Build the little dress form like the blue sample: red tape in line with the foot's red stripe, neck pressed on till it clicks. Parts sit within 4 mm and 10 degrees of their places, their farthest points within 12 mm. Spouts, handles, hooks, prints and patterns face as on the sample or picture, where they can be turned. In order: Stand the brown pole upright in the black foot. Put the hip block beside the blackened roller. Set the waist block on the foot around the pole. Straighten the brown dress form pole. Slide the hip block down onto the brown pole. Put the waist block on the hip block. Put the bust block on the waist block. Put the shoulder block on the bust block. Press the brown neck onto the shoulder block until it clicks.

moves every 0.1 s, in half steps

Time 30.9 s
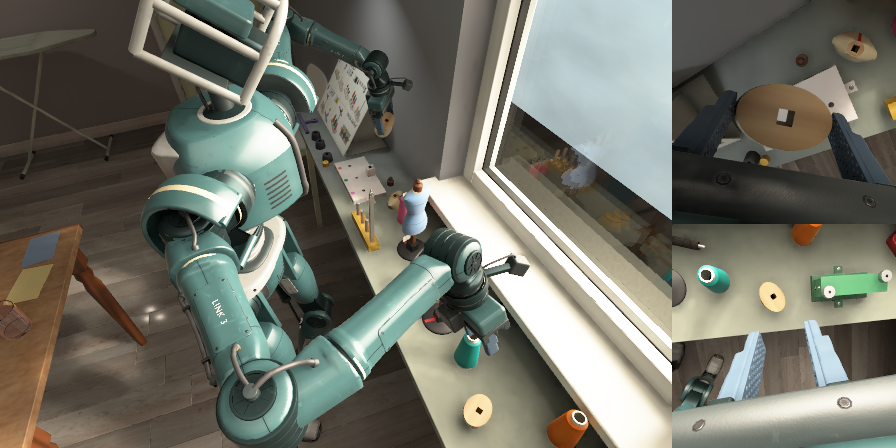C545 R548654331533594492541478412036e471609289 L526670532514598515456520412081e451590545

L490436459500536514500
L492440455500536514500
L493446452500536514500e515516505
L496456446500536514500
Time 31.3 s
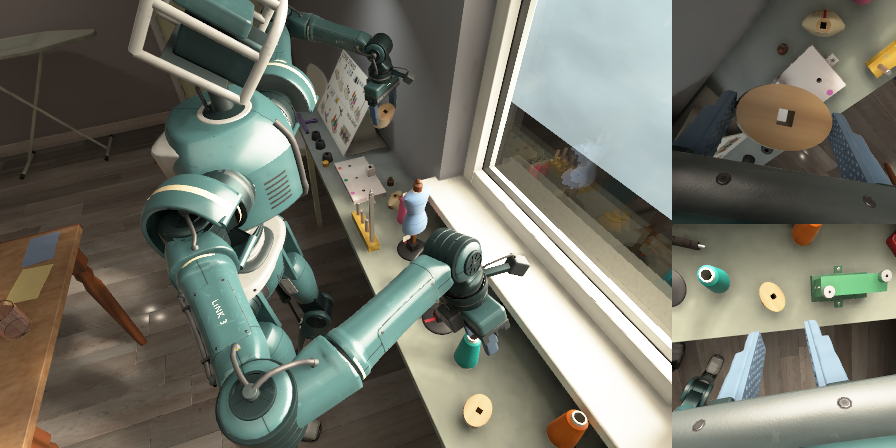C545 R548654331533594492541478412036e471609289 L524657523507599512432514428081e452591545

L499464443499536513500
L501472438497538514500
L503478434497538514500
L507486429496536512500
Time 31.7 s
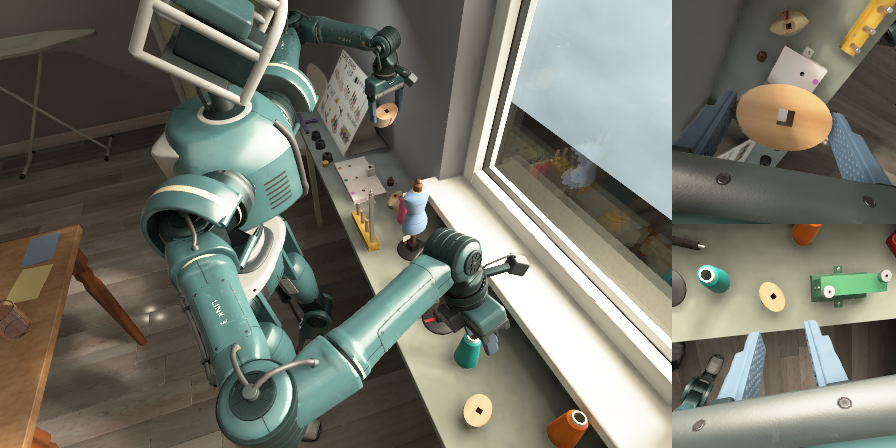C545 R548654331533594492541478412036e471609289 L524650510501600510414506449081e461597546

L509494425496536512500
L508498424494536513500
L509500421494536513500
L510500420493536512500
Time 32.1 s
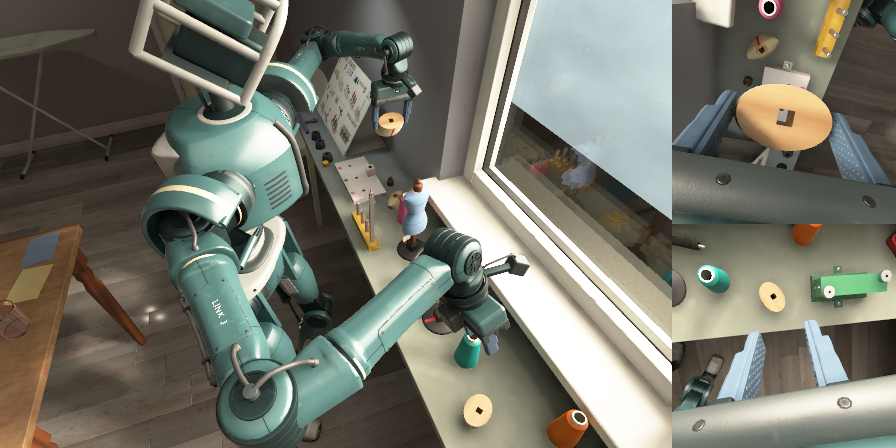C545 R548654331533594492541478412036e471609289 L526649494494600507404496473081e480611544

L511500421493538512500e593558459
L510500422493538512500e585540455
L509500421492536510500e579522452
L510500420492536510500e572510454
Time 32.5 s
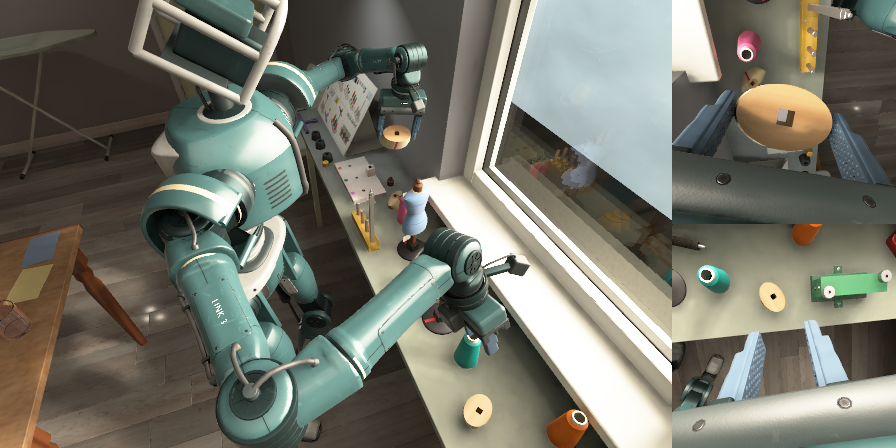C545 R548654331533594492541478412036e471609289 L528649477487599504401487501081e498620535

L511500421489536509500e563500454
L514502422489536509500e560494452
L515504424488536510500e556490450
L518506424488536510500e551484453
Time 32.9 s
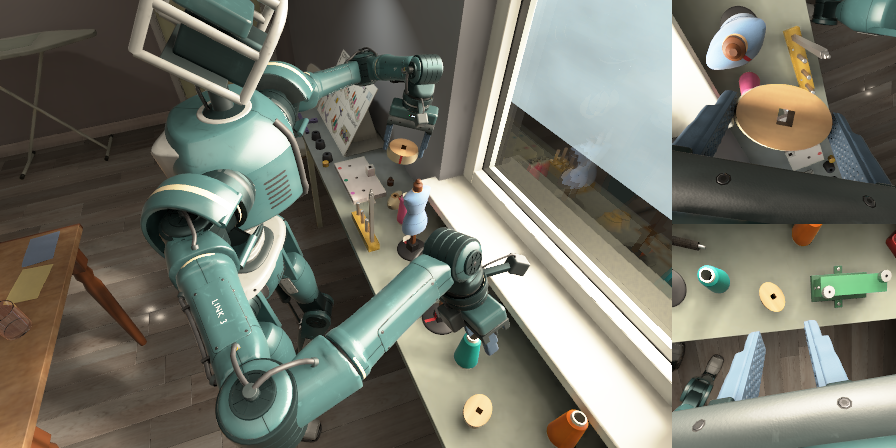C545 R548654331533594492541478412036e471609289 L531650461480598502406481528081e512620524

L522508427487536509500e547476451
L525508427487536509500e545478448
L527510428487536509500e543478444
L528514429485536507500e540476441
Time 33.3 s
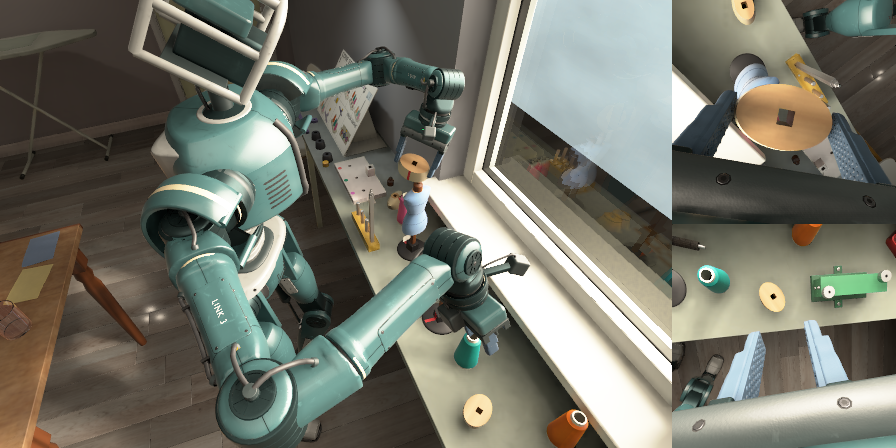C545 R548654331533594492541478412036e471609289 L536652445473596499419478554081e522615513

L530514428484534505500e536484441
L531512430484534505500
L531512430484536508500
L531516430484536508500
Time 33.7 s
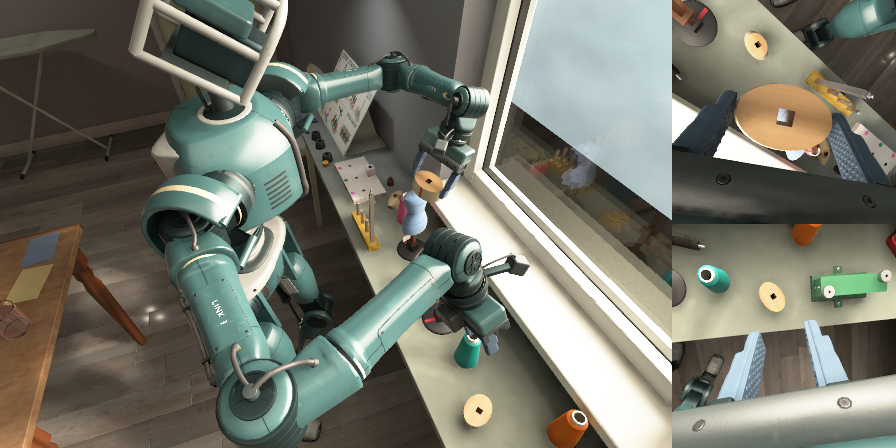C545 R548654331533594492541478412036e471609289 L543655430467594496437481575081e529614499

L531514430483534506500
L531514430482534505500
L531514430482534505500
L531516430482532505500
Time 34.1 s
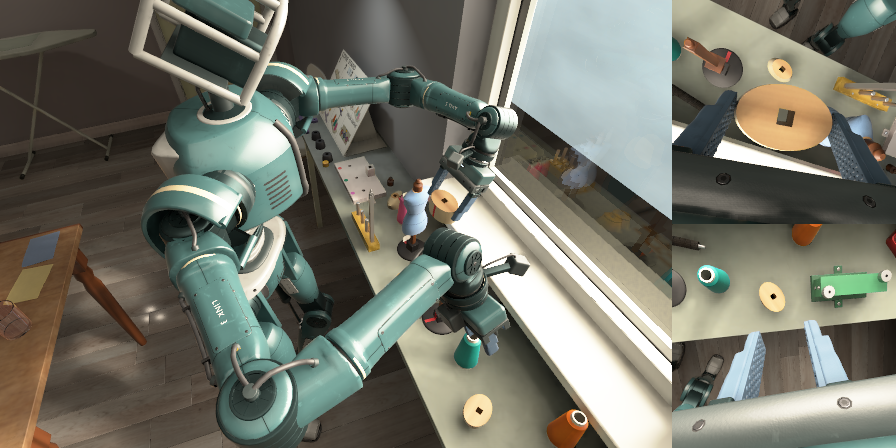C545 R548654331533594492541478412036e471609289 L549658415461592493459489591081e534617483

L528516437482532505500
L519522459484526505500
L509526480488518503500
L502520496493510500500
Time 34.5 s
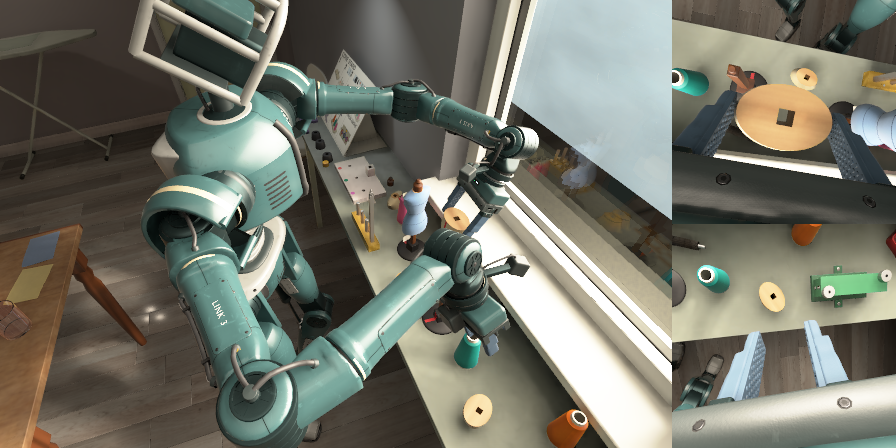C545 R548654331533594492541478412036e471609289 L554662406456589491477499597081e535620472

hold
hold
R500500500
L498500497501500502500
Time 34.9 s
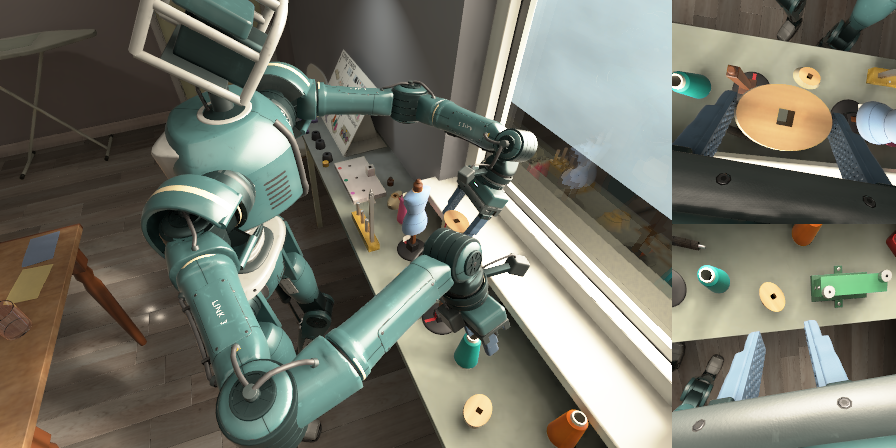C545 R548654331533594492541478412036e471609289 L554663406456589490479500598081e534620472

L494500483
L489500464502498503500
L484500449
L481500441
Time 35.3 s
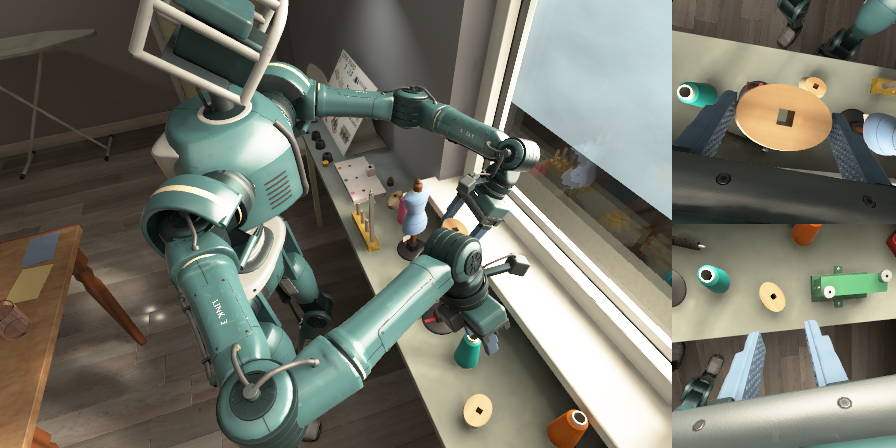C545 R548654331533594492541478412036e471609289 L551664398454588491478498598081e534620466

L483504447
L486506459
L491510475
L496512486
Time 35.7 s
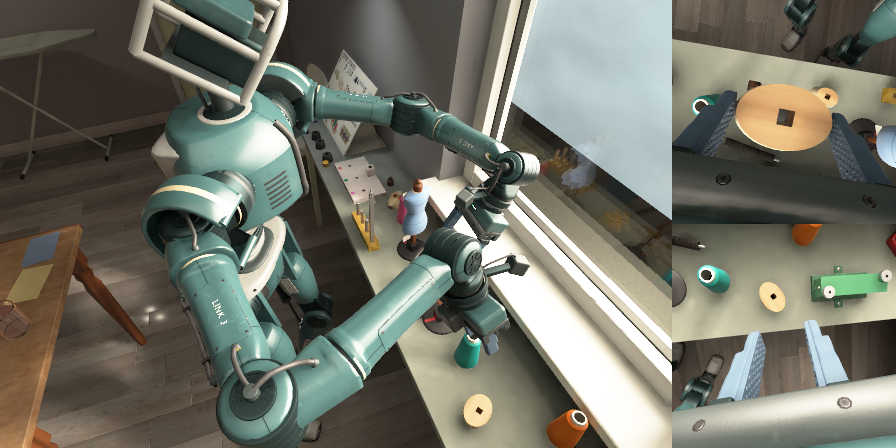C545 R548654331533594492541478412036e471609289 L549665390454589491478499598081e534621459

L498516494
L499524498
L501530502
L501530502
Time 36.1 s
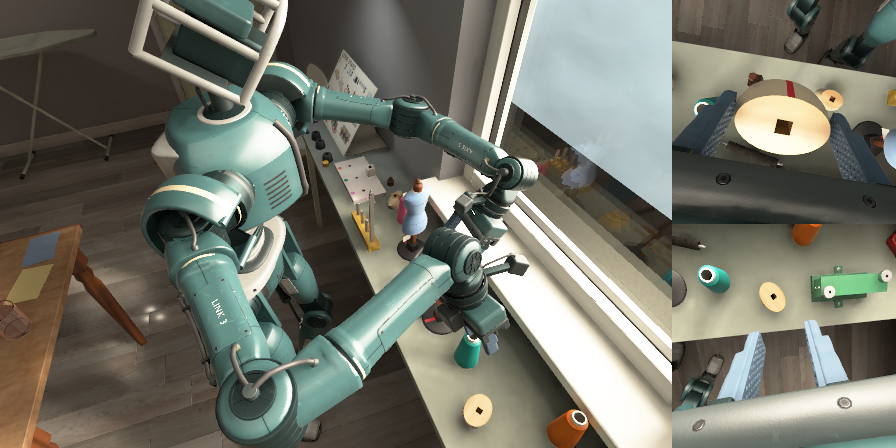C545 R548654331533594492541478412036e471609289 L548668389454588490478500598081e533622458

L499522503
L499514503
hold
hold
hold
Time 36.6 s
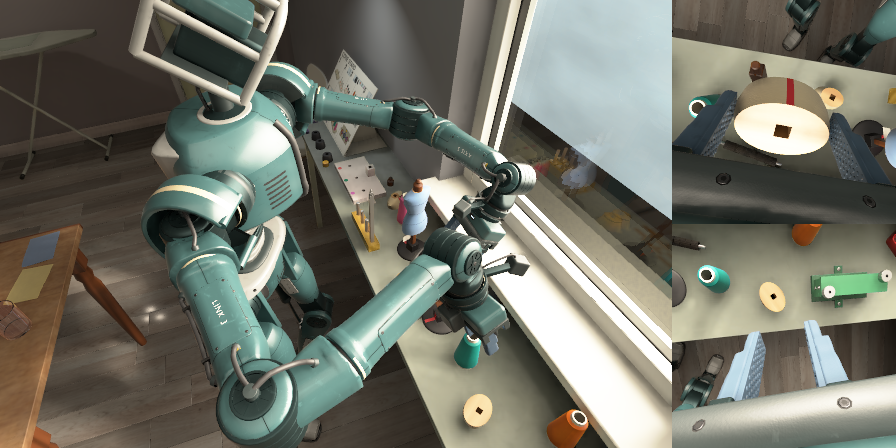C545 R548654331533594492541478412036e471609289 L548670390455589491478499598081e533623458

hold
L500522500500500500508
L503546501
L503562501500500500508
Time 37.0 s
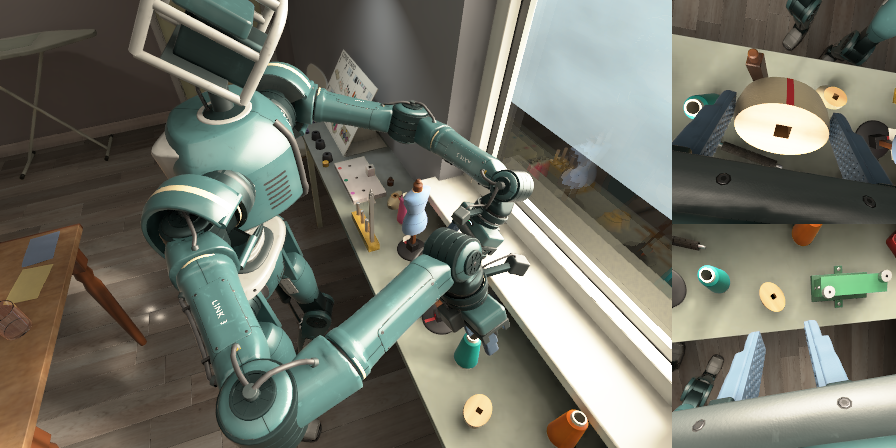C545 R548654331533594492541478412036e471609289 L549676390454589491478499598082e533625458

L503566501
L502570499500500500508
L502570499
L502570499
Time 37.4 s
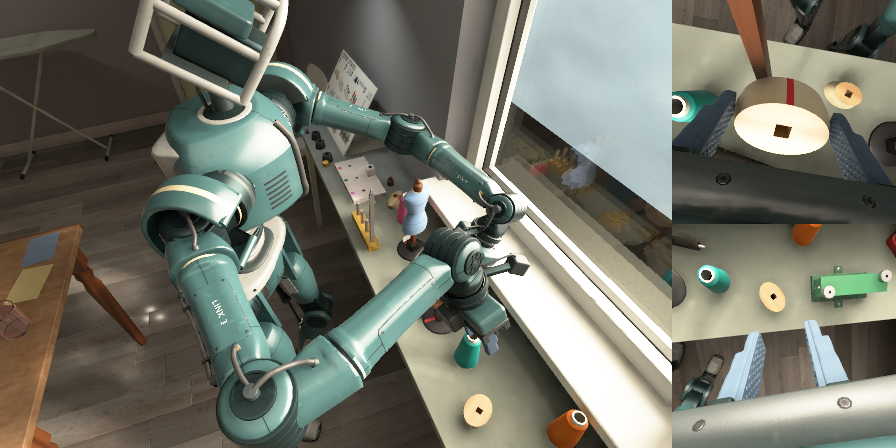C545 R548654331533594492541478412036e471609289 L549691390454588491478498598082e531632455

L503568501
L501562502
L501554502
L499538498
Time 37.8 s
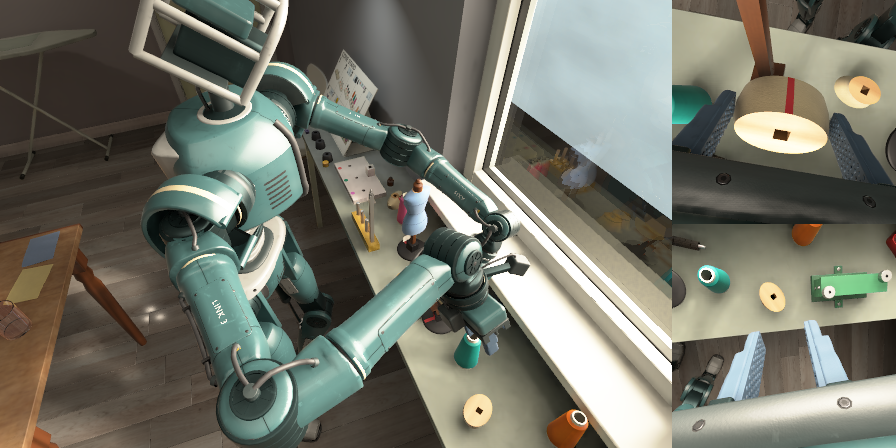C545 R548654331533594492541478412036e471609289 L550703390454588491478499598082e528637452

L499526498500500500508
L499514498
hold
hold
hold
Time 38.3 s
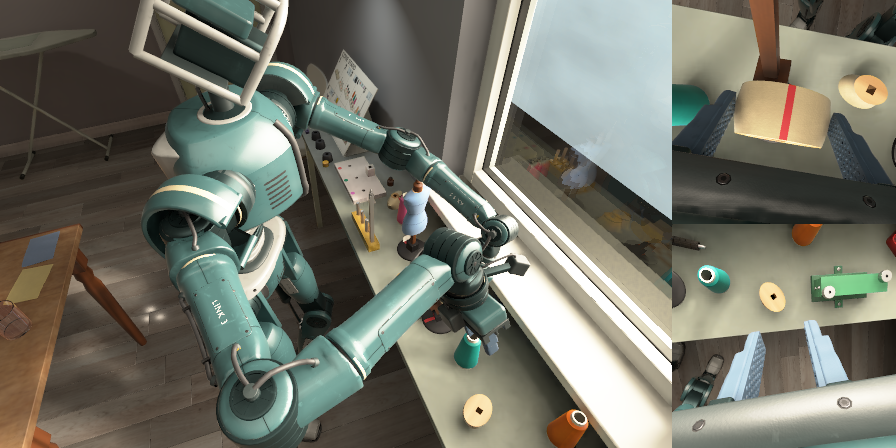C545 R548654331533594492541478412036e471609289 L549706390454588491478499598082e527638450

L500500500
hold
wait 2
L499500498500500500526
hold
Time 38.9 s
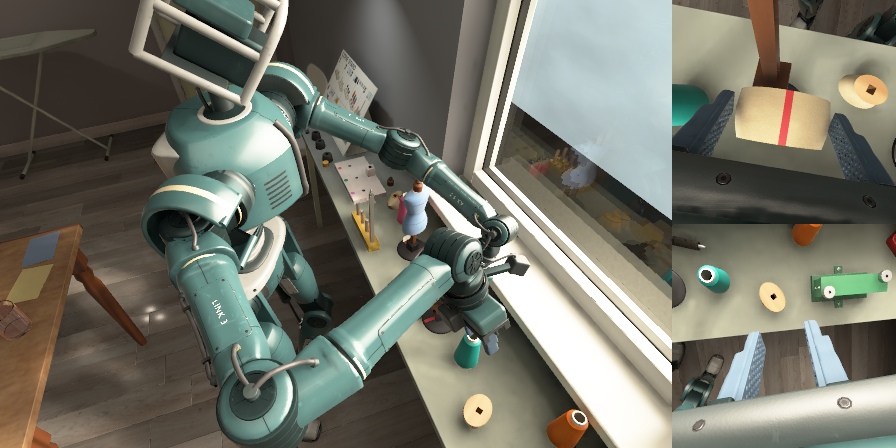C545 R548654331533594492541478412036e471609289 L549706390454588491478499598089e527638450

L500500500
hold
hold
hold
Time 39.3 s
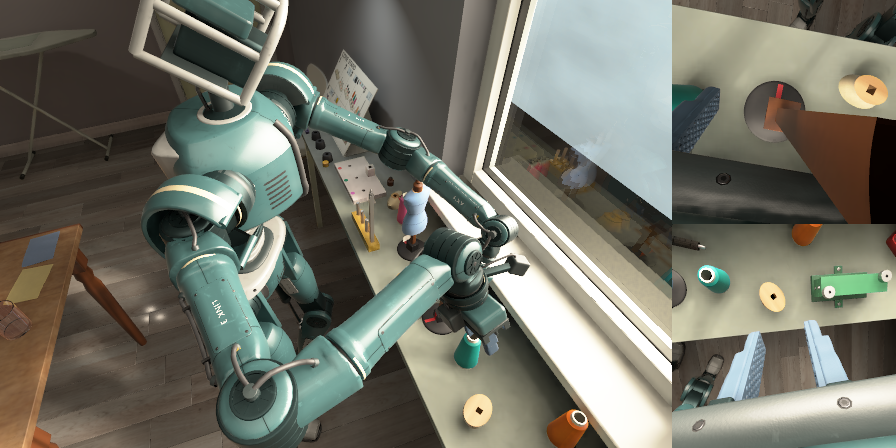C545 R548654331533594492541478412036e471609289 L549706390454588491478499598108e527638450

hold
hold
hold
hold
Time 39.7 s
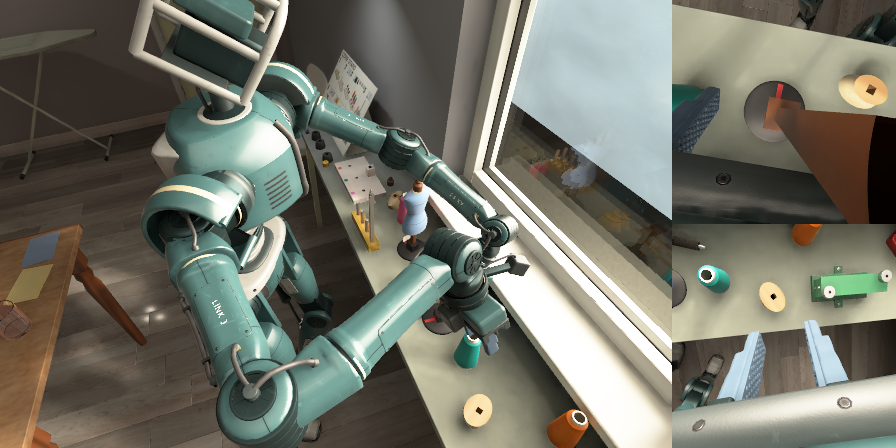C545 R548654331533594492541478412036e471609289 L550706390454588491478499598108e527638450

hold
hold
R500500500500500500531 L500474500
L498446501502498499500
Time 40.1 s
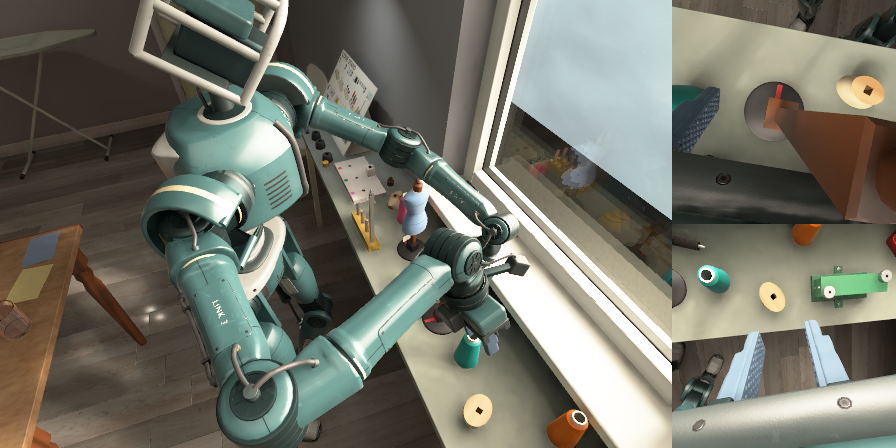C545 R548654331533594492541478412041e471609289 L550702390454589491478498598108e528638451

L500422507507488496500
L500416512511478495500
L501424516515472493500
L501438516516468492500
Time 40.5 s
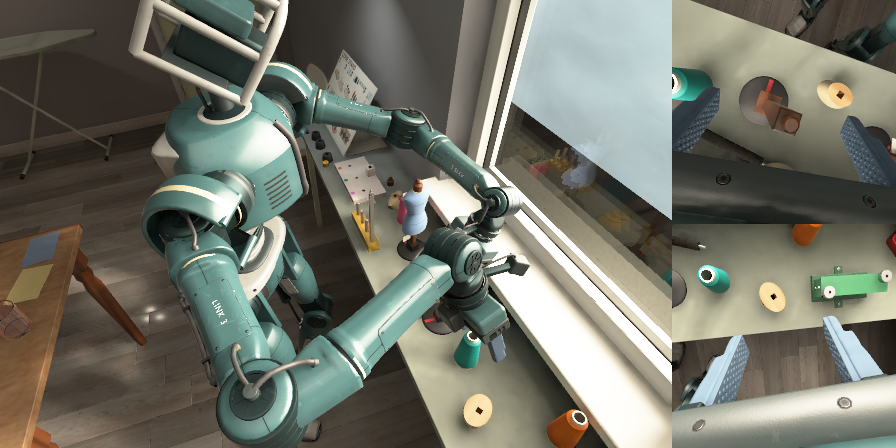C545 R548654331533594492541478412067e471609289 L550686392460591492462492592108e532630460

L500446519515466490500
L500448519513466491500
L500450522513466491500
L498454527513466491500
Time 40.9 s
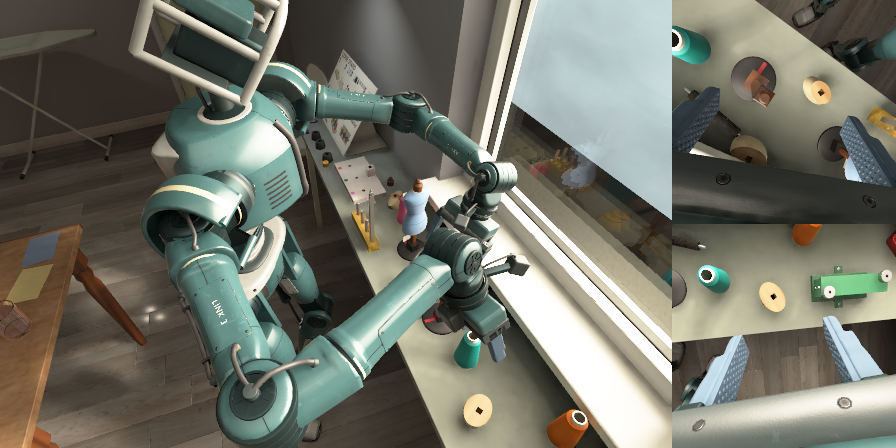C545 R548654331533594492541478412067e471609289 L550675397469595493440486579108e534624468

L499460532513466491500
R499502506500498500500 L498466534511464491500
R495512525502492503500 L496470538511464491500
R490526547503484505500 L496474543511466491500
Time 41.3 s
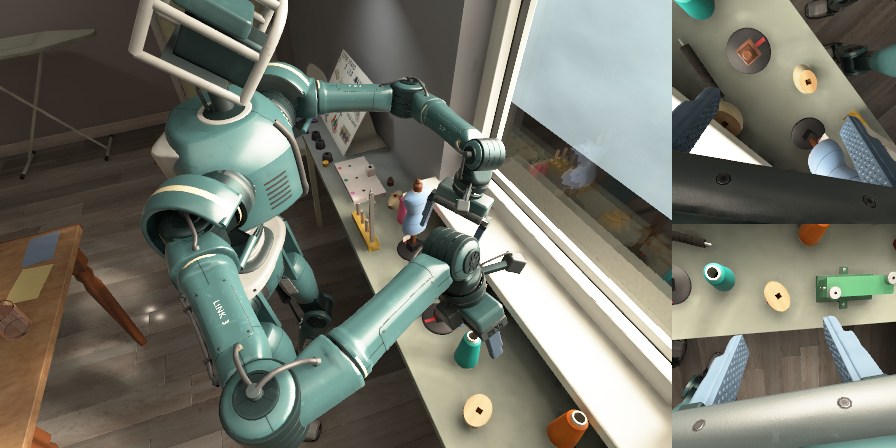C545 R548655334532594494545480413067e472609290 L549668404478597494421486559108e534619477

R484540572505476508500 L497478547510466489500
R482550590506470510500 L496484550508464490500
R478552599508468509500 L494486554508464490500
R479552601507468507500 L495488555508464490500
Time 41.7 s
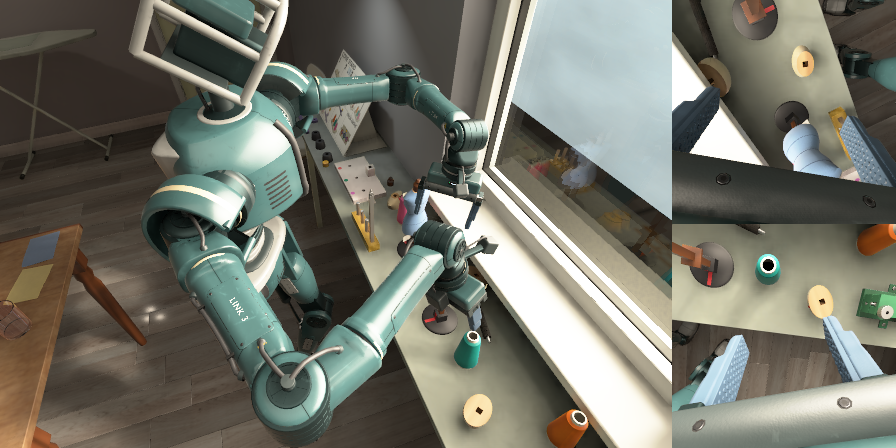C545 R544665353526596505564487424067e478614294 L548664415487599495407490536108e533616488

R478550599509468506500 L493490556505464490500
R478548602509466506500 L495492558505464490500
R478546602510466505500 L495492558505464490500e478484559
R478546602510468505500 L495492558502464489500
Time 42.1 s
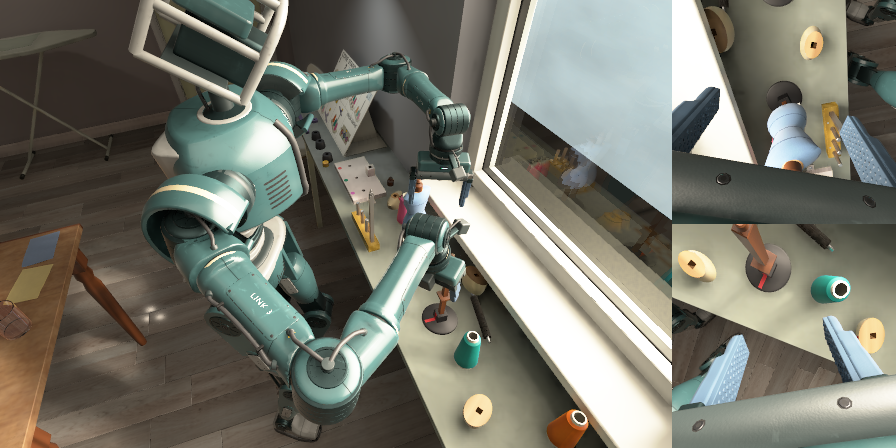C545 R539676375520597517581494441067e487620301 L547663428497600497400497509108e529614500

R478550599511468502500 L495492558502464489500
R479556597511466502500e534532545 L495492558502466489500
R480562591513466501500 L496490557502466489500
R481566588513468501500 L495490555500464488500
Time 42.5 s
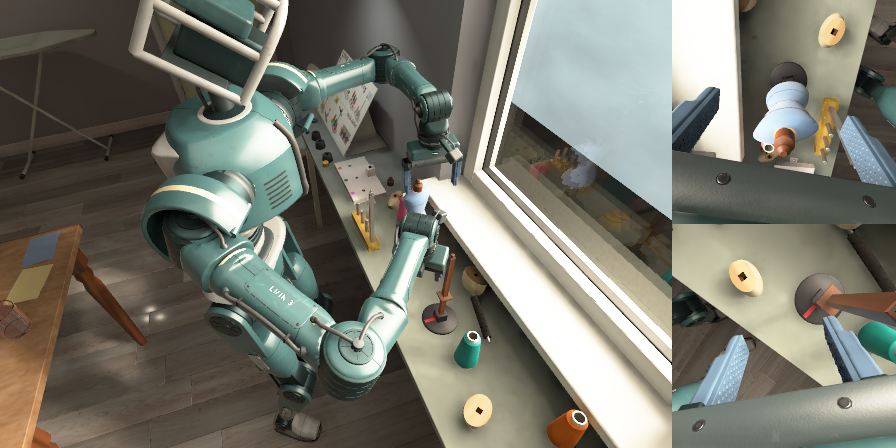C545 R535686393513595528591499459067e494627311 L546661438505600498401505487108e523612512

R482570583513468499500 L493490556498464489500
R483574580513468499500 L495490558498464489500
R483576577515468497500 L495492558497464488500
R484574572514470496500 L495492558497464488500
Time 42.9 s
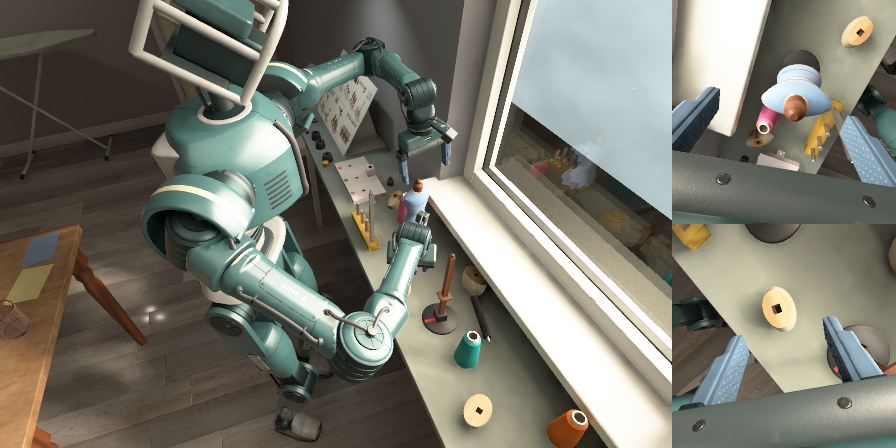C545 R531704412505591541599502485067e497639322 L544659452516599499410514458108e514611523

R487564551511476495500 L495492558497466488500
R492550529508484497500 L495490558497466488500
R498528511506492498500 L495490558494466487500
L495490558492466488500
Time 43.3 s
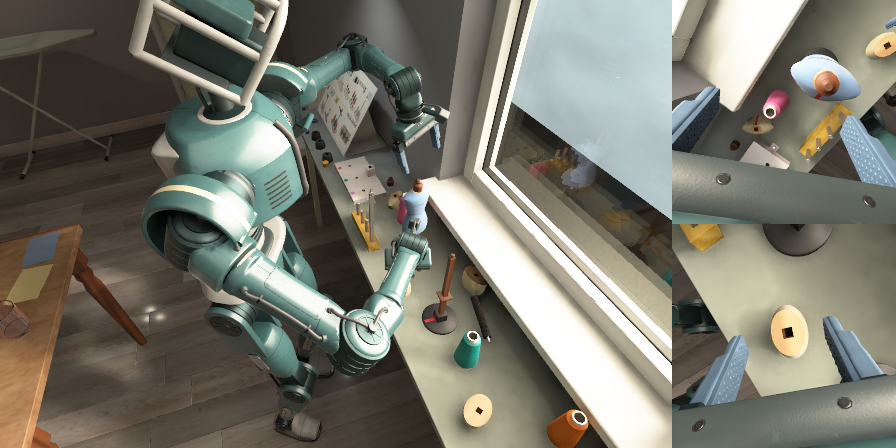C545 R530712418502589546600500495067e497646328 L543657464525597500426519436108e503611532

R500500500500500500500 L495492558492466488500
L494492554492466488500
L495494544494472490500
L497496533496482493500
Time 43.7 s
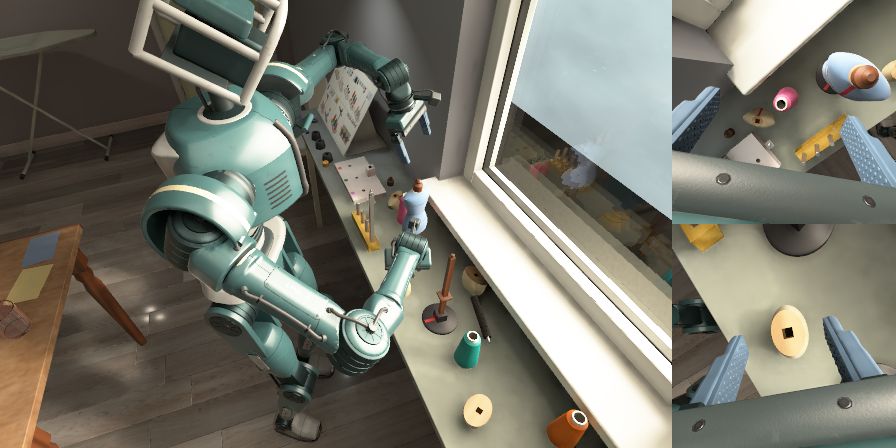C545 R530712418502589546600500495067e497646328 L542655474532595501442521421108e491611540

L499498517498490497500
L499500506
hold
L500500500
R500504500
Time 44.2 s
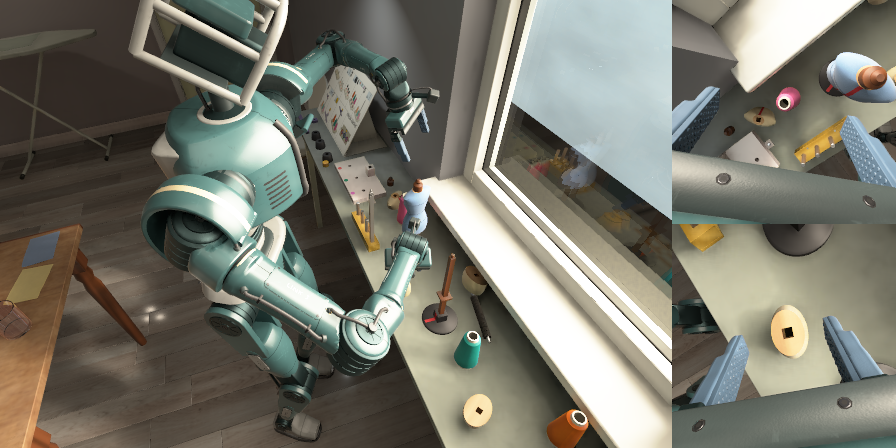C545 R530712418502589546600500495067e497646328 L542655476533594502446521419108e488610541

R499522503
R498544504502498499500
R499558506
R499562503
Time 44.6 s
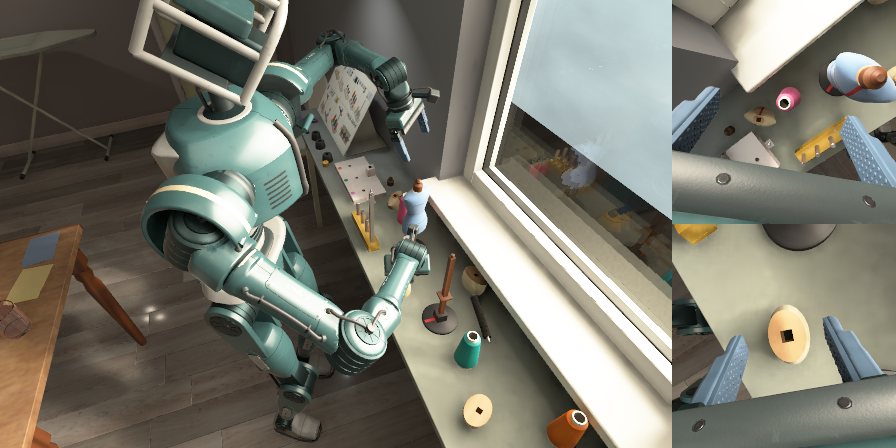C545 R530720419502589546600500495067e495649330 L542655476533594502446521419108e488610541

R499556503
R499544503
R499524503
R500508500
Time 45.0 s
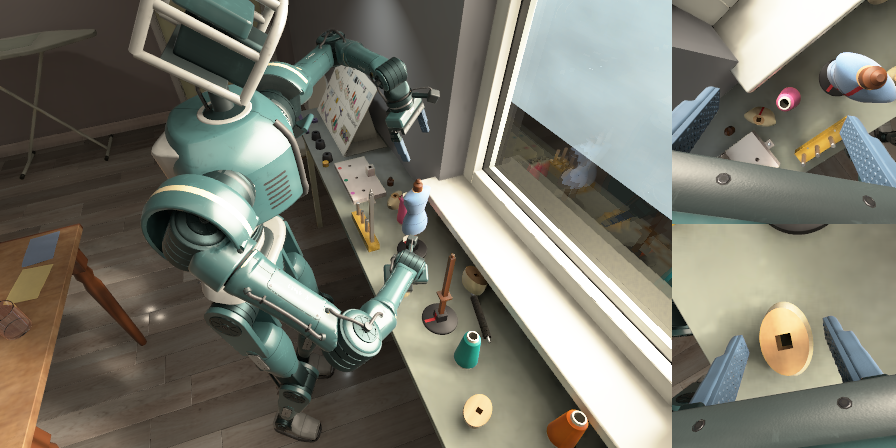C545 R530730419502589546600500495067e494654333 L542655476533594502446521419108e488610541

hold
hold
R500500500500500500460
R500500500500500500460
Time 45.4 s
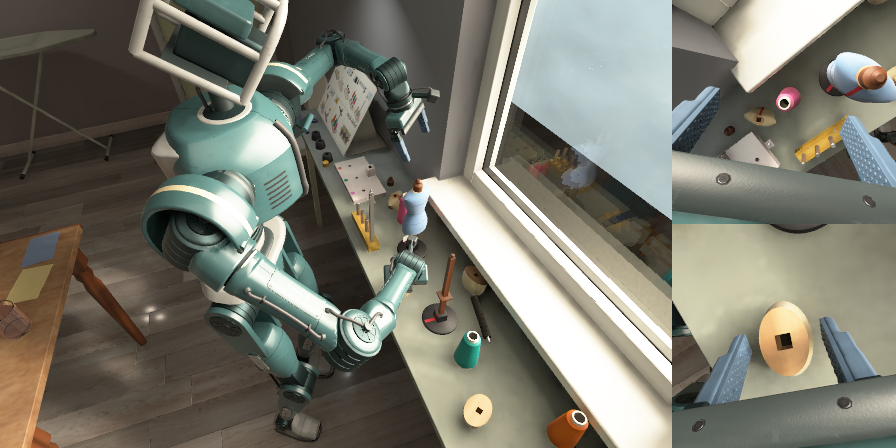C545 R530730419502589546600500495057e494654333 L542655476533594502446521419108e488610541

R500500500500500500460
R500500500500500500460
R500500500500500500460
R500500500500500500490
R500500500500500500490
R500500500500500500490
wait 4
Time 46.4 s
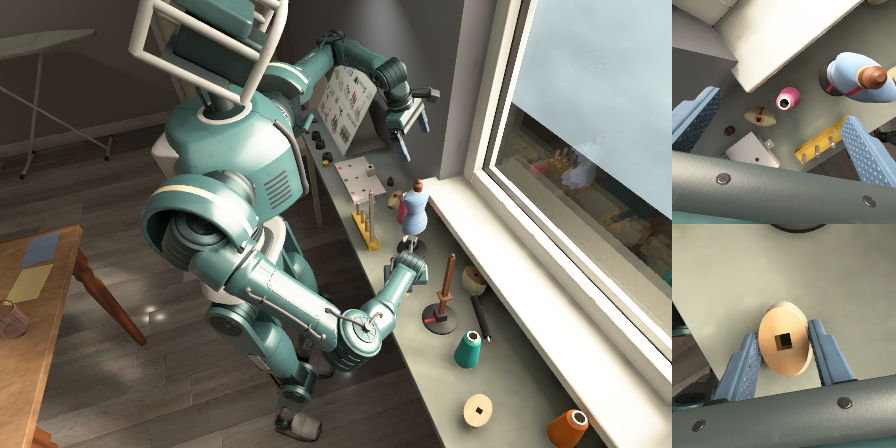C545 R530730419502589546600500495042e494654333 L542655476533594502446521419108e488610541

R500474500
R502444499
R503416491500496500500
R504402483498494501500
